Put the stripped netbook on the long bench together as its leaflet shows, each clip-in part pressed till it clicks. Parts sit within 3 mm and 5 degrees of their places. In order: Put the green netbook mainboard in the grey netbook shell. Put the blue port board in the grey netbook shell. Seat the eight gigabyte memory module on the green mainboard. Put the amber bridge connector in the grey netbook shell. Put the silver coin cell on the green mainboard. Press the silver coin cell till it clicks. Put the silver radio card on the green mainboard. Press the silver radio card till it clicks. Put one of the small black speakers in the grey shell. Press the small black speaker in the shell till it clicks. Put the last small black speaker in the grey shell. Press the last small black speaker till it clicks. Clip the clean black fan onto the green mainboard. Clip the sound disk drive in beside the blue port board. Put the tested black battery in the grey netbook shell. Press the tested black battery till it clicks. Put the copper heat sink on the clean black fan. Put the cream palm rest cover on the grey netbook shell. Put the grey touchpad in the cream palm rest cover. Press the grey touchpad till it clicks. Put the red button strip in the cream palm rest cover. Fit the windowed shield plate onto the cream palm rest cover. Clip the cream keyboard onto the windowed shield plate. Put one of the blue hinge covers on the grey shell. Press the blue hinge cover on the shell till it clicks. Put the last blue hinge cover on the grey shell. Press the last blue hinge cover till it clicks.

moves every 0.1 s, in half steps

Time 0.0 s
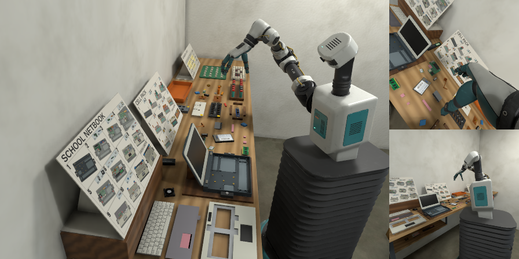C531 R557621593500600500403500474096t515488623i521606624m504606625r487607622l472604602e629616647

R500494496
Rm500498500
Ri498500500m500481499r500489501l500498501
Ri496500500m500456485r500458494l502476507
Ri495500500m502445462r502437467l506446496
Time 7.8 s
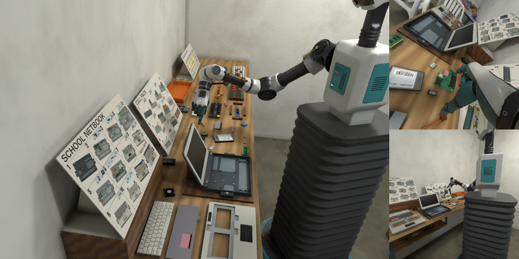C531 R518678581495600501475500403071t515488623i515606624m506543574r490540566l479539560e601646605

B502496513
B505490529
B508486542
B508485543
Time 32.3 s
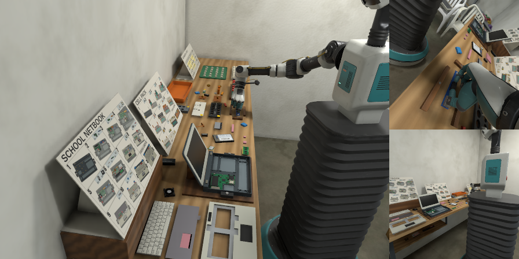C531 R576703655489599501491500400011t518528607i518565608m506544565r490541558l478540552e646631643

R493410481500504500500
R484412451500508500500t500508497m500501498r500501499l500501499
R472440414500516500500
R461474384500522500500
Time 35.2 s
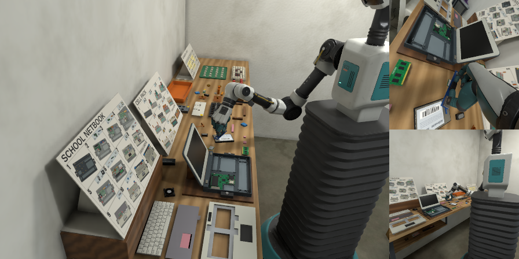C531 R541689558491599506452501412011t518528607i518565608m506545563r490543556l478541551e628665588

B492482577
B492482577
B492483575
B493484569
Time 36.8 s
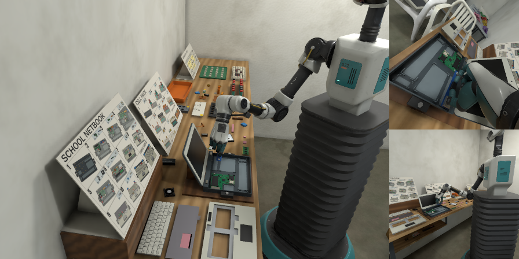C531 R535690519490599502486501401011t518528607i518565608m506545563r490543556l478541551e608662579

R480524497
hold
R501498497
hold
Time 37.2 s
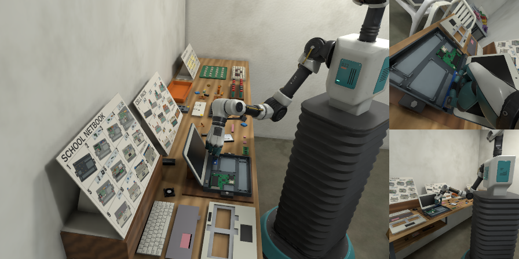C531 R532694519489599502486500401011t517529607i517565608m506545563r490543556l478541551e607662578

hold
R504508499499502503500
R506520498
R507528497499502503500
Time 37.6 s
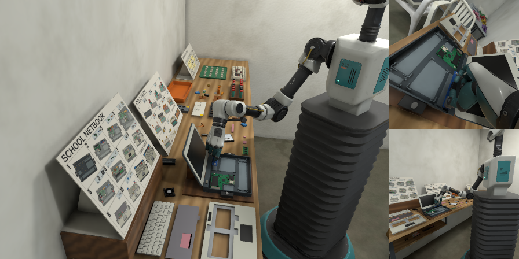C531 R533696519488599502485500401011t517529607i517565608m506545563r490543556l478541551e608663578

R506524498
R504514499
hold
hold
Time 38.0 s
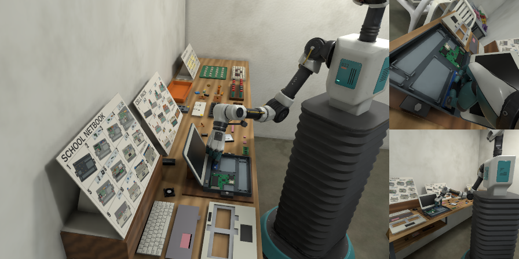C531 R533700519487599501485499401011t517529607i517565608m506545563r490543556l478541551e610663578

hold
hold
R503500501500500494500
R501502502500500487500
R501504502
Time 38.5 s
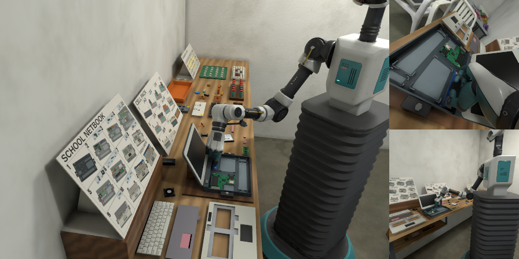C531 R533700519492600501485500401011t517529607i517565608m506545563r490543556l478541551e608663578

R500504500498502494500
R504506499
R502496499500500500500
hold
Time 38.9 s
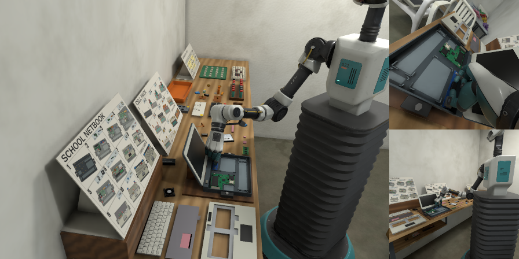C531 R533701519493600501484500401011t517529606i517565608m506545563r490543556l478541551e608662578

hold
hold
hold
hold
R504500499
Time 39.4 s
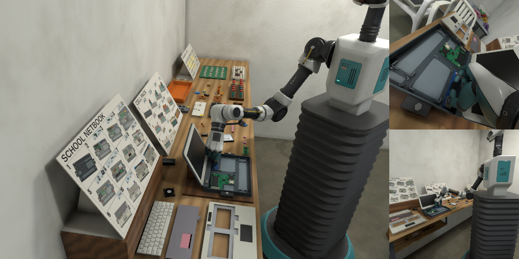C531 R533701519493600501485500401011t517529606i517565609m506545563r490543556l478541551e607662578

R504502499
R506502498
hold
R504502499
R502502499
R500502500
R498502501
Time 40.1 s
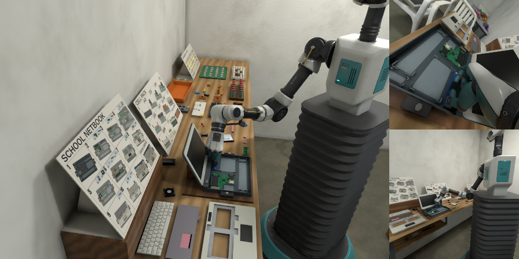C531 R533701519493600501485500401011t517529606i517565608m506545563r490543556l478541551e608662578

R499502498
R501502497
R504502499
R503502501
hold
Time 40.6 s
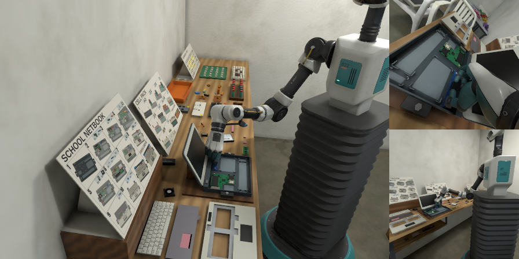C531 R533701519493600500485499401011t517529606i517565608m506545563r490543556l478541551e608662578

R502502499
hold
hold
R504506499501498504500
R504510499503496507500
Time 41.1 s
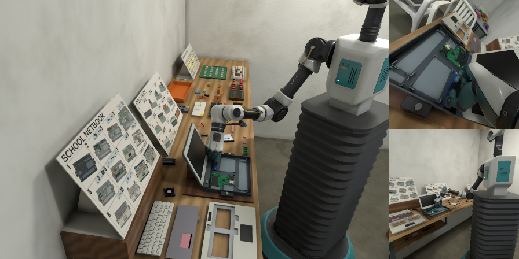C531 R533701519492600501485500401011t517528606i517565608m506545563r490543556l478541551e608662578

R504518499
R504526499501498502500
R504530499
R502532499t501508497i502491496
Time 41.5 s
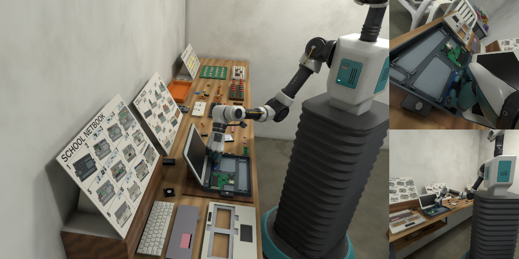C531 R533702519488599501486500401011t517528606i517565608m506545563r490543556l478541551e609663577

R502534499
hold
R504534499
R504532499
R504522499
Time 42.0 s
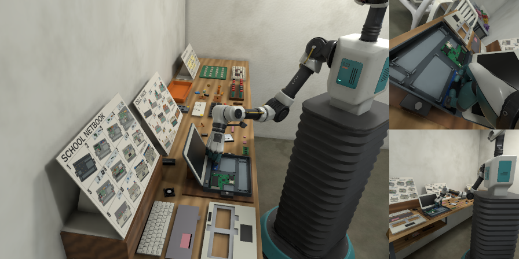C531 R533702519488599502486501401011t518528605i518565607m506545563r490543556l478541551e608662576

R504510499
R504500499
R504492499
R504490499
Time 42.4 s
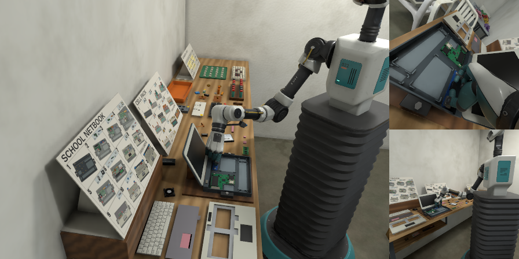C531 R533701519490599502486501401011t518528606i518565608m506545563r490543556l478541551e608663577

hold
hold
Rt500506498i501494497
Rt500502499i500498499
R504494499t500499500i500501500
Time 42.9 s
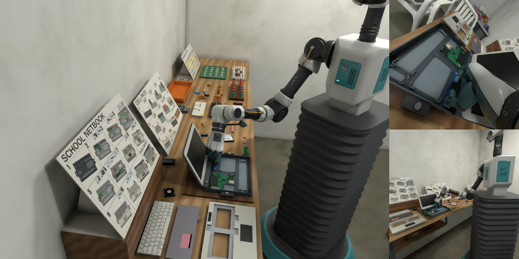C531 R533701519490599501486500401011t518528607i518564608m506545563r490543556l478541551e609663578

Rt500497499i500503500
Rt500497500i500504500m500499503r500499502l500499501
Ri499503500m500500506r500496504l501497503
R502496499t499500500i499501500m500500506r500499505l501498505
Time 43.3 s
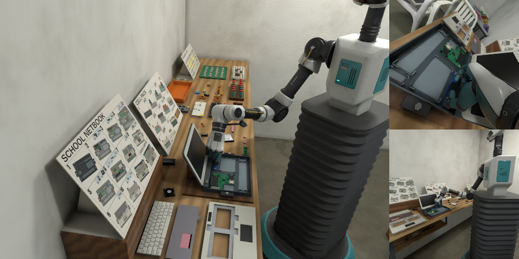C531 R533701518490599501486500401015t518526606i518568608m506544566r490542558l478540552e609663578

R502486499m500500506r500499503
R503472501m500499505r500501504
R503456501m500499504l500500502
R503446501r500500503
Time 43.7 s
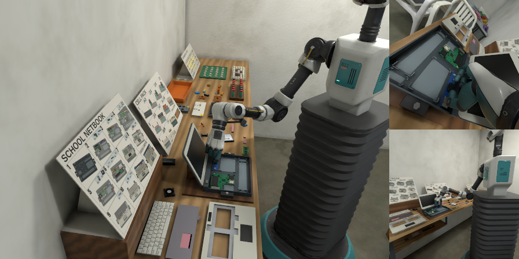C531 R533697519490599501486500401014t517526606i517568608m506543573r490541563l479539557e608662578

R502446499l500500502
R504454499r500500502
R504470499r500500502l501500502
Rr500499501
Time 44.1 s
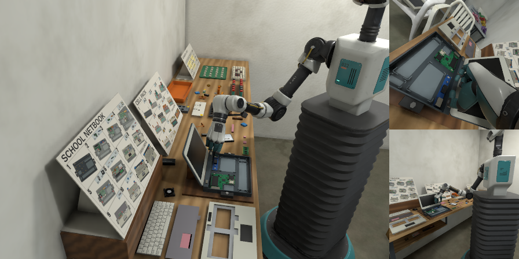C531 R533689519490599501486500401014t517526606i517568608m506543574r490541565l479539559e606661578

Rr500499501l500500501
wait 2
R502496499t500500501i499501502
Rt501494509i498508510
Rt500481517i497522516
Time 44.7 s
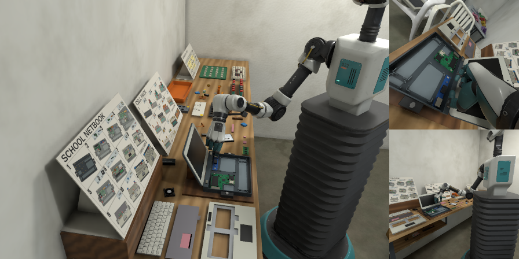C531 R533688519490599501486500401017t517525609i516571612m506543574r490540566l478539560e606661578

Rt500469515i499530512
Rt501469507i501524505
Rt498482500i501512500
Rt497492498i500506499
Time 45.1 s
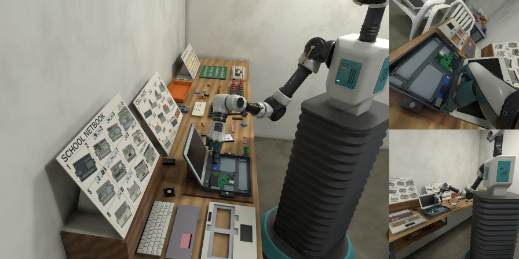C531 R533688519490599501486500401067t518490624i515603625m506543574r490540566l478539560e606661578

Ri500503499
hold
Rt500499500
R505496502t500510502i500490502
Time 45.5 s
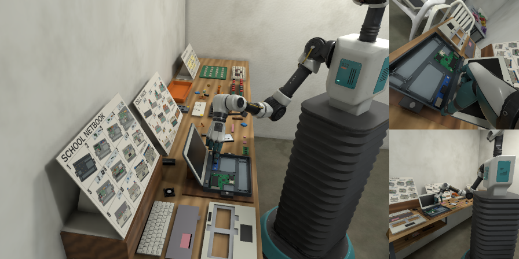C531 R533688519490599501486500401071t515488623i515605624m506543574r490540566l478539560e606661578

R517492511
R534488523499500498500i500492501
R561488543499502496500t500504500i500495500
R585492562500502494500t500503500i500496500
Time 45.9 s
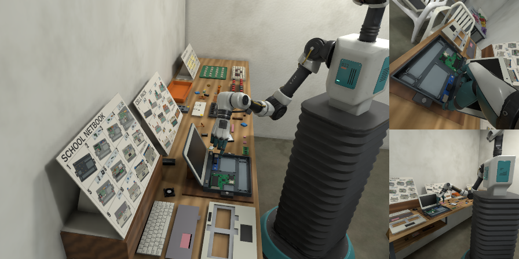C531 R538687523491600501486499401055t515498625i515594626m506543574r490540566l478539560e609663584

R604498574499502492500t500503500
R610498578499502492500i500497500
R611498580498502490500t500507501i500493501m500500499r500500498l501500498
R605500576498500490500t500501500i500498500m500500501r499500500l501500500
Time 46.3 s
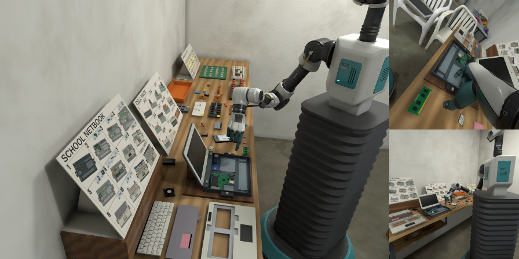C531 R561687539496600500484500401046t515504625i515588626m506543573r490540565l479539559e619662610

R589508561499500492500t500506500i500494500m500500499r500500499l500500499
R565516542500500494500t500498500i500502500m500500501r500500501l500500501
R535512519t500497499i500505499
R513506506
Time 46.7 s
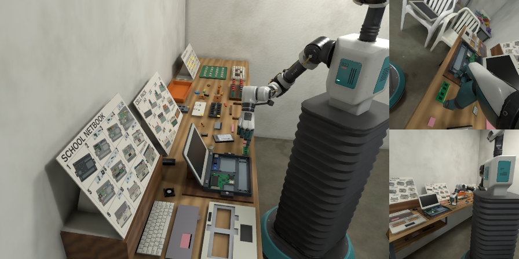C531 R572689547499600500484500401049t515503625i515590625m506543574r490540566l479539560e624652631

hold
Ri500501500
hold
hold
hold
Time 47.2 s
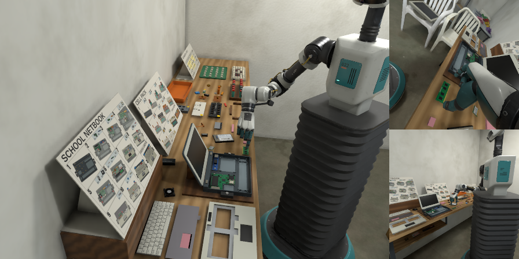C531 R572690547499600500484500401051t515501624i515592625m506543574r490540566l479539560e624652632

R500500496
hold
hold
R499498498
hold
